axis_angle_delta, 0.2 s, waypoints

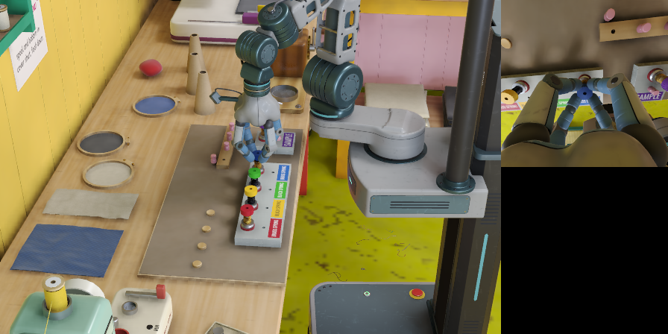R 401 138 84, 0 0 -100, -82 -57 0, 21, tips 0 -19 158, 20 0 157, 0 21 157, -20 0 157. Base. Camera 366 1797 1096, 3 -84 -54, -100 -2 -1

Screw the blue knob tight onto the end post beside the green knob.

position: 0.0 0.0 0.0; rotation: 0.00 0.00 -1.00 3.5; gripper: 0.6; thumb: 0.0 1.1 -0.5; index: -1.8 0.1 -0.9; middle: 0.1 -1.8 -0.9; ring: 1.7 0.1 -0.8
base: 0.0 0.0 0.0
